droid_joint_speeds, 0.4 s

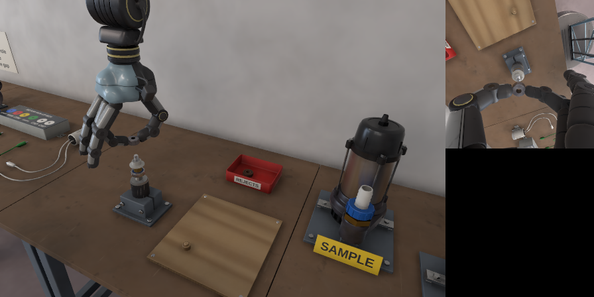R joints 47 18 37 133 -18 36 -153, 490 -102 954, -3 1 -100, -92 38 3, 21, tips 0 -25 157, 30 95 176, 0 19 159, -30 94 176. Torso joints 487. Camera 83 -557 1274, 76 42 -50, 50 -87 3

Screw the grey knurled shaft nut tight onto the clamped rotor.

[-0.10, 0.12, -0.10, 0.03, -0.15, -0.13, 0.14, 0.96, 0.000, 0.000, 0.000, 0.000, 0.000, 0.000, 0.000, 0.000, 0.000, 0.000, 0.000, 0.000, 0.000]
